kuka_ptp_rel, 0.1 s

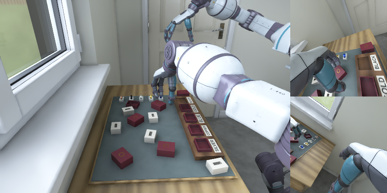R joints 81 99 -22 118 -89 74 -154, 589 -512 264, 0 0 -100, 100 0 0, 119, tips 21 -14 152, 30 130 154, 6 130 155. L joints 122 26 -82 101 81 -61 13, 726 -132 78, -2 1 -100, -45 89 2, 66, tips 21 -15 153, 34 -101 154, 9 -102 155. Torso joints 274. Base. Camera 843 619 452, -4 -90 -44, -100 5 -1

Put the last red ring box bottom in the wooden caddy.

R: PTP_REL {A1 0.03, A2 -0.04, A3 0.10, A4 -0.05, A5 0.03, A6 0.10, A7 -0.04}
L: PTP_REL {A1 0.68, A2 -1.75, A3 -0.76, A4 -2.36, A5 -3.24, A6 -0.97, A7 6.33}
L: GRIP(66.7)
